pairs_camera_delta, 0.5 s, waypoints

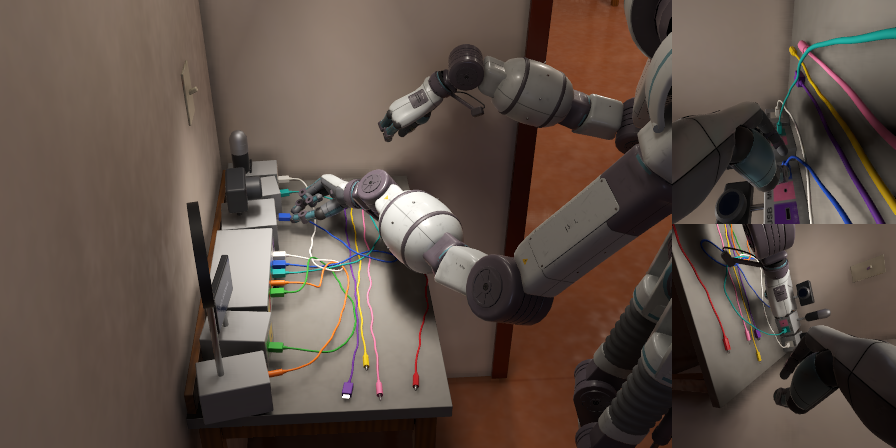R 149 -224 1955, -24 37 90, -89 29 -36, 8, tips 21 38 153, 24 78 155, 8 54 93. L -89 -25 1876, -83 48 29, 14 68 -72, 6, tips 14 -40 152, 24 -76 154, 9 -55 79. Base. Camera 1084, -4 -82 -57

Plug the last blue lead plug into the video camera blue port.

R: position x=+0 y=+0 z=+0 grip=-1 thumb thumb_x=+0 thumb_y=+0 thumb_z=+0 index index_x=+0 index_y=+0 index_z=+0 middle middle_x=+0 middle_y=+0 middle_z=+0 | L: position x=-1 y=+0 z=-1 rotation rx=+0.1 ry=+0.1 rz=-0.1 grip=-5 thumb thumb_x=+7 thumb_y=-4 thumb_z=+2 index index_x=+0 index_y=+3 index_z=+1 middle middle_x=+0 middle_y=+1 middle_z=+14
